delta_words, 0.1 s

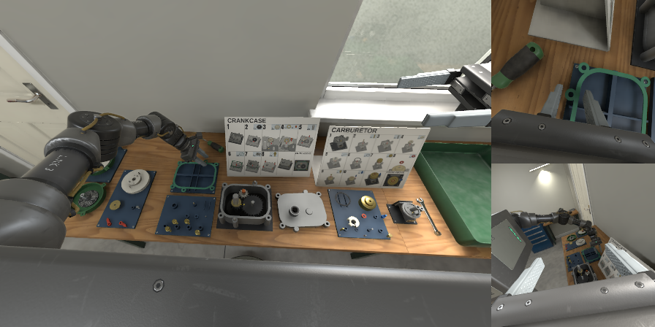R 309 201 275, -96 24 15, 18 8 98, 110. L -200 719 504, 51 86 -2, -5 1 -100, 38. Base. Head 3 56. Camera 750, 0 83 56, 100 0 0

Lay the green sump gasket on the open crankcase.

R right 0 L right 1 down 4 tipaway 0 E500500
